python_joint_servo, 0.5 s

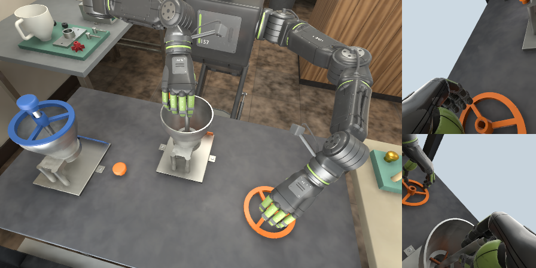R joints 112 21 -89 93 -104 72 -122, 531 21 209, 8 5 -100, 94 34 9, 5, tips 15 36 124, 21 59 126, 4 53 125, -12 51 122, -28 52 109. L joints 101 41 -109 53 126 -55 -38, 653 303 66, 0 -2 -100, -77 64 -1, 50, tips 15 -14 124, 21 -80 125, 4 -79 125, -13 -80 122, -27 -82 109. Torso joints 279. Base. Camera 918 151 632, -60 -14 -79, -28 96 5
right.servo_j([1.953, 0.362, -1.554, 1.630, -1.809, 1.256, -2.133])
right.gripper.move(0.005)
right.move_thumb(0.015, 0.036, 0.124)
right.move_index(0.021, 0.059, 0.126)
right.move_middle(0.004, 0.053, 0.125)
right.move_ring(-0.012, 0.051, 0.122)
right.move_little(-0.028, 0.052, 0.109)
left.servo_j([1.764, 0.716, -1.903, 0.917, 2.207, -0.954, -0.662])
left.gripper.move(0.050)
left.move_thumb(0.015, -0.014, 0.124)
left.move_index(0.021, -0.080, 0.125)
left.move_middle(0.004, -0.079, 0.125)
left.move_ring(-0.013, -0.080, 0.122)
left.move_little(-0.027, -0.082, 0.109)
torso.move(0.279)
base.move(0.000, 0.000, 0.000)

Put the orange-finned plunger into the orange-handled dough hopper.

right.servo_j([1.952, 0.362, -1.555, 1.627, -1.809, 1.255, -2.136])
right.gripper.move(0.002)
right.move_thumb(0.015, 0.035, 0.124)
right.move_index(0.022, 0.059, 0.125)
right.move_middle(0.004, 0.055, 0.126)
right.move_ring(-0.012, 0.052, 0.122)
right.move_little(-0.028, 0.053, 0.109)
left.servo_j([1.720, 0.747, -1.900, 0.966, 2.181, -0.900, -0.663])
left.gripper.move(0.040)
left.move_thumb(0.015, -0.019, 0.124)
left.move_index(0.021, -0.075, 0.125)
left.move_middle(0.004, -0.075, 0.125)
left.move_ring(-0.013, -0.075, 0.122)
left.move_little(-0.027, -0.078, 0.109)
